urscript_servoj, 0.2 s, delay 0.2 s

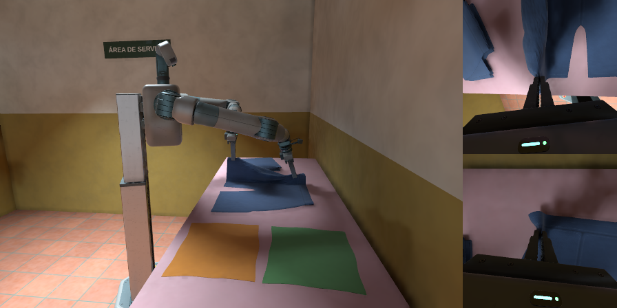R joints 76 18 -95 76 -117 61 -93, 768 -38 881, 36 12 -93, -32 -91 -24, 9. L joints 84 21 -98 127 -100 100 -92, 436 95 976, 7 23 -97, -32 -92 -24, 5. Torso joints 791. Base. Camera 59 -1527 1371, 21 95 -22, 97 -22 -2
servoj([1.3285, 0.3142, -1.6632, 1.3241, -2.0494, 1.0659, -1.6185]) # right
rq_move(238) # right
servoj([1.4736, 0.3585, -1.7032, 2.2235, -1.7491, 1.7425, -1.6023]) # left
rq_move(245) # left
set_torso([0.791])
set_base([0.000, 0.000, 0.0000])

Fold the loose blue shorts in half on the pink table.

servoj([1.3283, 0.3170, -1.6632, 1.3265, -2.0506, 1.0644, -1.6179]) # right
rq_move(242) # right
servoj([1.4740, 0.3520, -1.7057, 2.2252, -1.7523, 1.7467, -1.5928]) # left
rq_move(242) # left
set_base([-0.028, -0.083, 0.0034])
